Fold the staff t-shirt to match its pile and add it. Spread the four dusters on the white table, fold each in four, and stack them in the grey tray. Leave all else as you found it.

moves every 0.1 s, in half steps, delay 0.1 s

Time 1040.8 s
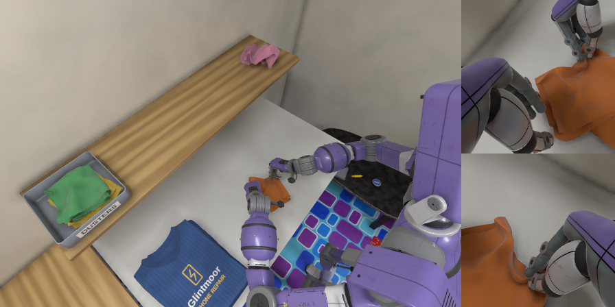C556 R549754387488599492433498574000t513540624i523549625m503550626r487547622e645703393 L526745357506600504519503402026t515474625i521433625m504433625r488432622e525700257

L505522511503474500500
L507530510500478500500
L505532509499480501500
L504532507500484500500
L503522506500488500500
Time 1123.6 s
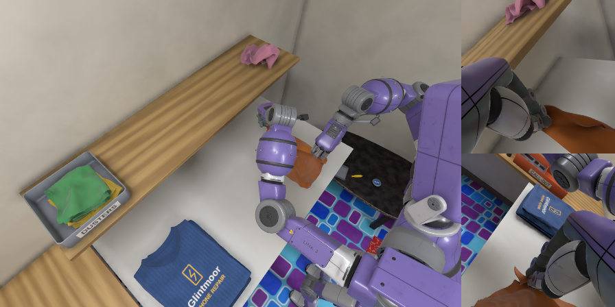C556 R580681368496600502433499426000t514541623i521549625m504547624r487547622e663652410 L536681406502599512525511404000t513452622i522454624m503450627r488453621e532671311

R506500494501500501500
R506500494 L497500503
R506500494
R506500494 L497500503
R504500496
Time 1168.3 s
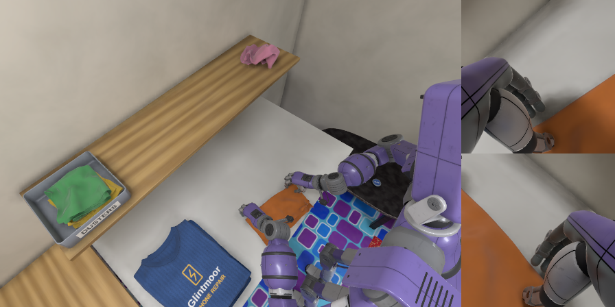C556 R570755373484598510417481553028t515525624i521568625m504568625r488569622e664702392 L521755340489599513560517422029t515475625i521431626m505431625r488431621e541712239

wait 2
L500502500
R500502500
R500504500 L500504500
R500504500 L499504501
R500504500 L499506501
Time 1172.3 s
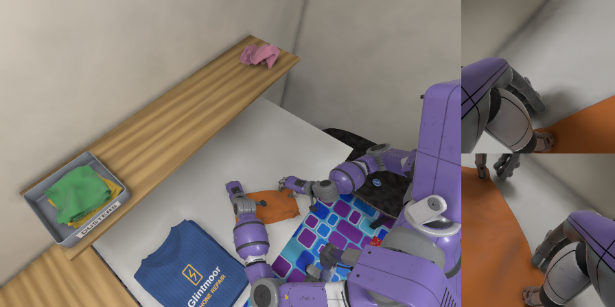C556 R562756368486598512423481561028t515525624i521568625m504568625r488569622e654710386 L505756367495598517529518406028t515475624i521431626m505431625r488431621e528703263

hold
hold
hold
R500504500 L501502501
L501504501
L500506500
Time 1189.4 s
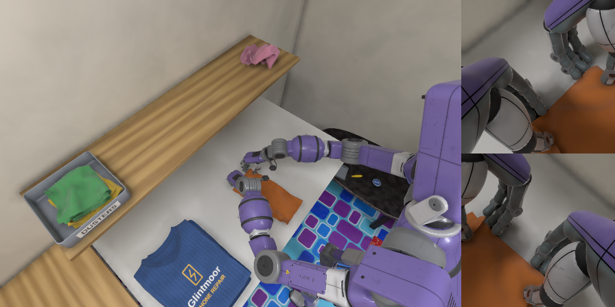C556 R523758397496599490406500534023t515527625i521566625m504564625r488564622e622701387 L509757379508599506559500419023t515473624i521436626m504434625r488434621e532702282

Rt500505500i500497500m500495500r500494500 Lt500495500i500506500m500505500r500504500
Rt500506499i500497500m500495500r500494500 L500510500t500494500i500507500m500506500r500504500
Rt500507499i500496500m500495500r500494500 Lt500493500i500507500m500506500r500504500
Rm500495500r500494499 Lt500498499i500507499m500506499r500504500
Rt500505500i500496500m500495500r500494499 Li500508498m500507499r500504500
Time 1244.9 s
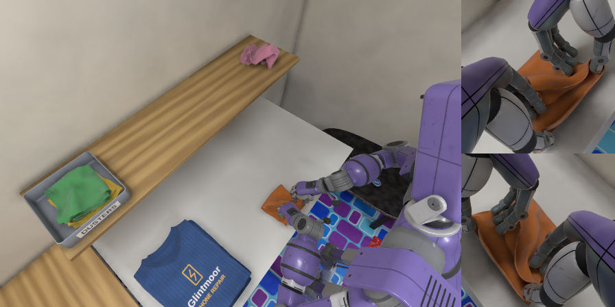C556 R576754357498600493404500529021t515528624i521565625m504565625r487565621e669706387 L562754338507600503541500409024t515473625i521434625m504434625r487434622e541713244

R504500499t501512497i500496499m500497499 L503500497t501488497i500504499m500503499
R504498499 L503498494t500492498
R504496499t501508498i500496499m500498499 L503498494t500498500i500501500
R504496496t500503500r500499500 L503496497t500502501i500499501
R503494497t499499501i500501500 L503494497t500503501m500500501r500501500
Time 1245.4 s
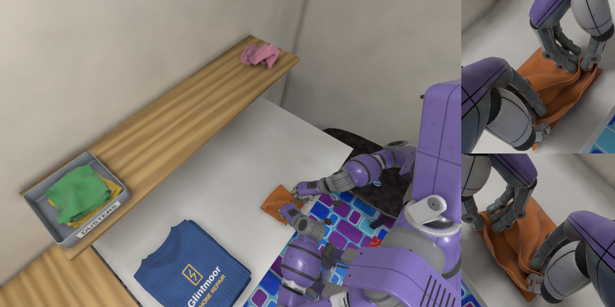C556 R577753356498600493404500529005t516541621i521561624m504561624r487561621e670705387 L563754337507600503542500409011t516463623i521437624m504437624r487439622e541713244

R504492499t499496502i500502501m500501501r500499500 L503492497
R503488500t499495501r500499500 L500490497t499508501i500499500m500498501r500495500
R503486500t500496501m500500501r500498500 L499486499
R501482504t500491502i500502501m500502501r500505500 L496480498
R501476507 L494476497
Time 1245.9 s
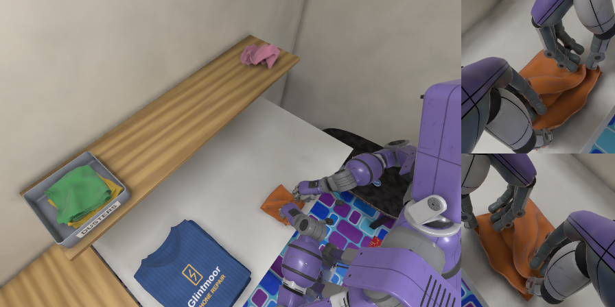C556 R578750356498600493404500529011t515537623i521563625m504562625r487559621e670705388 L563751337507600503542500409020t515470624i521435625m504435626r487435622e540713244

R500470511 L489470497
R499466520m500501500 L480466497
R496464531 L468462498
R493464545 L455464499
R491468558 L442468500
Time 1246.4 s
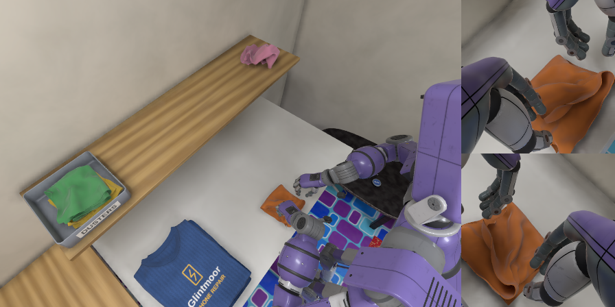C556 R578742361498600493404500529020t515530625i521564625m504564625r487565621e670701391 L557743336506600503542500409021t515472624i521435625m504435626r487434622e537710243

R488476566 L435478501
R490488551e505468520 L446488501
R495494527 L472494502
hold
hold
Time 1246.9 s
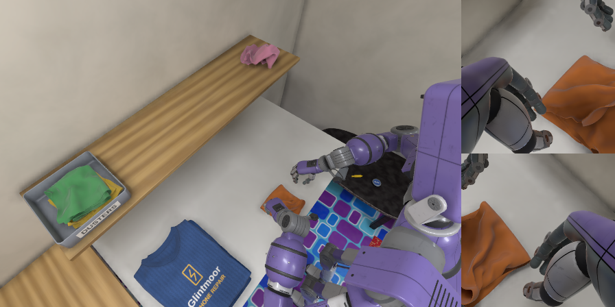C556 R576738373498600493404500529020t515530625i521564625m504564625r487565621e671693396 L546738336507600503541499409021t515472624i521435625m504435626r487434622e531703241

hold
L507502502499498501500t500501500i500499500m500499500r500499500
L514504506499494501500
L524510511499492501500
L529514513499490501500e513524529
L528516515497488503500
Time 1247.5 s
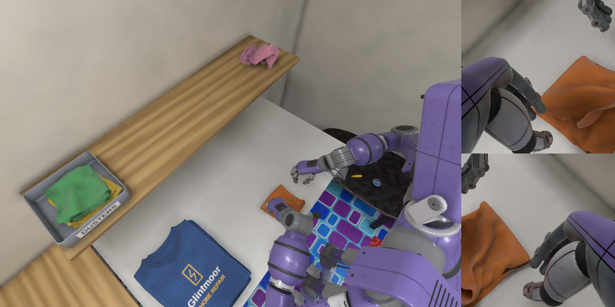C556 R576738373498600493404500529020t515530625i521564625m504564625r487565621e671693396 L549739337506600502544499410023t514472624i521434625m504434626r487433622e533706244

L527518513497488503500
L524520511499490501500
L521522510500490503500
L518526510500490503500
L517530509501492501500
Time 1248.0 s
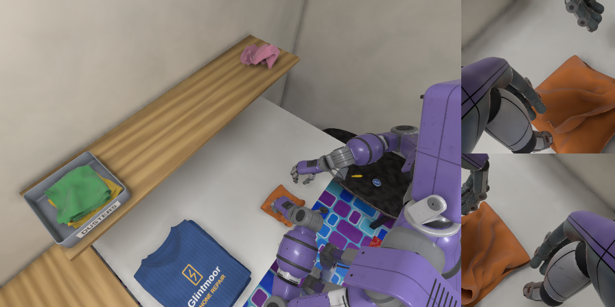C556 R576738373498600493404500529020t515530625i521564625m504564625r487565621e671693397 L555744341504600501553499415023t514472624i521434625m504434626r487433622e538712250

L513532507501494501500
L508532503501494501500
L504526502
L500520500
hold
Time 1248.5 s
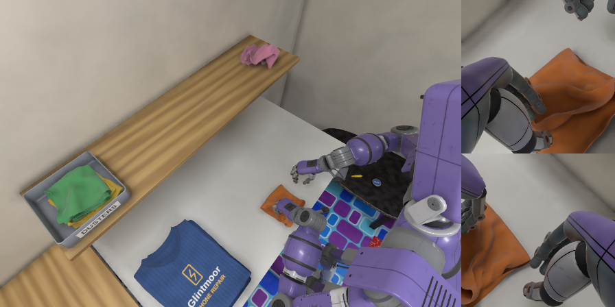C556 R576738373498600493404500529020t515530625i521564625m504564625r487565621e671693397 L558752342503600502558500419023t514472624i521434625m504434626r487433622e543716251

hold
L500500500
hold
Lt501498500i500502500m500503500r500504500
Lt501495500i500504500m500506500r500506500
Li500504500r500506500
Lt500496500i500505500m500506499r500506500
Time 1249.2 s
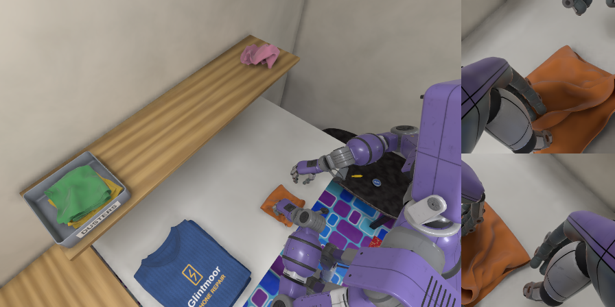C556 R576738373498600493404500529020t515530625i521564625m504564625r487565621e671693397 L558753342503600502558500419019t515471624i521436625m504437626r487437622e543716251

Lt500497500i500505500m500506499r500506500
Lt500497500i500505500m500505500r500506500
Lt500497500i500505500m500504500r500506499
Lt500496500i500505500m500505500r500506499
Lt500496500i500505500m500505500r500506500
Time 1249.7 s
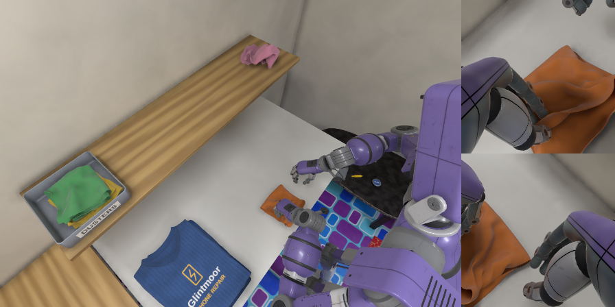C556 R576738373498600493404500529020t515530625i521564625m504564625r487565621e671693397 L558753342503600502558500419006t515465624i521443625m504445625r487446622e543716251

Lt500496500i500505500m500505500r500505500
Lt500496500i500505499m500505500
Lt500495500i500506499
Lt500494500
hold
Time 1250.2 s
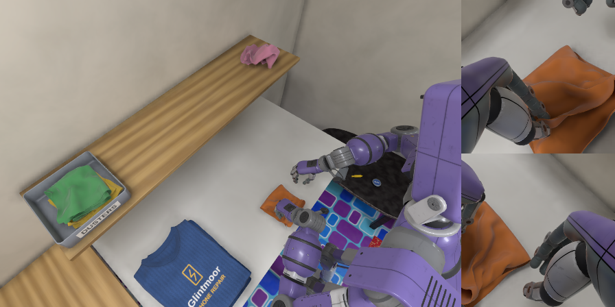C556 R576738373498600493404500529020t515530625i521564625m504564625r487565621e671693397 L558753342503600502558500419000t515462625i521448626m504451626r487453621e543716251

Lt502480493i498511496m501507497
Lt504465482i497521490m502512493
Lt507454471i496528485m502515491
Lt507455472
Lt508458474
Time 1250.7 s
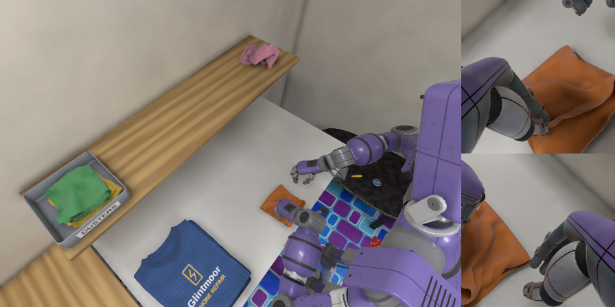C556 R576738373498600493404500529020t515530625i521564625m504564625r487565621e671693397 L558753342503600502558500419000t514458624i521450626m503453626r487453621e543716251

Lt508459474
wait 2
L500500497
L500498494
L499498490
L500498489
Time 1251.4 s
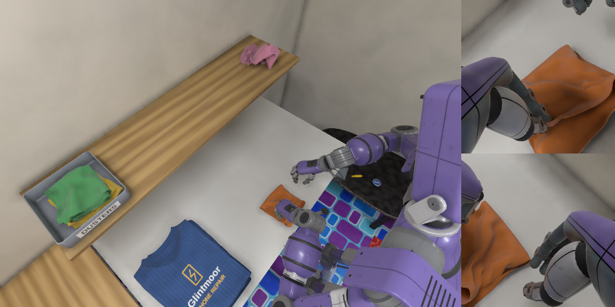C556 R576738373498600493404500529020t515530625i521564625m504564625r487565621e671693397 L558753341503600502558500418000t513457624i522451625m504452626r487453621e543716250

L500498486
L500498486501498501500
L500500486503498503500
L502504487506498503500
L502506487506498503500
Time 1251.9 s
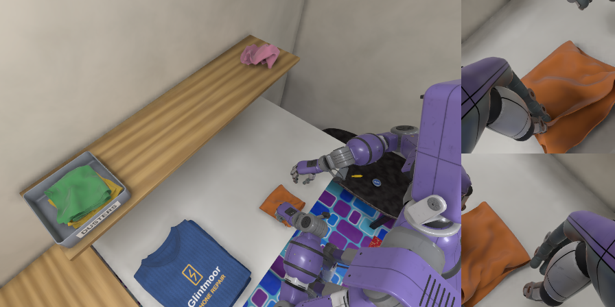C556 R576738373498600493404500529020t515530625i521564625m504564625r487565621e671693397 L558753338501600504559502419000t513457624i522451625m504452626r487453621e543715247

L503506486504496504500
L503506489504496504500
L502504493
hold
hold
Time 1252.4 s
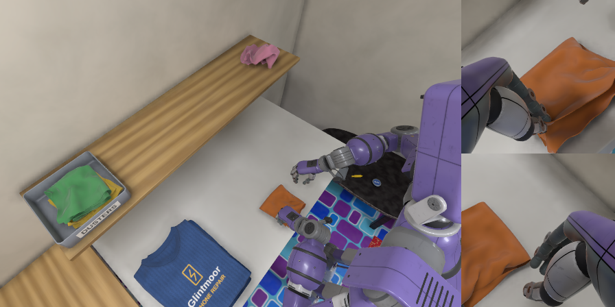C556 R576738373498600493404500529020t515530625i521564625m504564625r487565621e671693397 L558754335499600507560507421000t513457624i522451625m504452626r487453621e545716242

L500502500
hold
Rt500498500i500502500m500502500r500502500 Lt508459475i496525486m502514492
Rt500492500i500507500m500508500r500508500 Lt506472485i497515492m501505495r500494501
Ri500507500 L501500499t503500497i500495499m500487500r500488501
L503500497t502519500i499480500m500479500r500480501
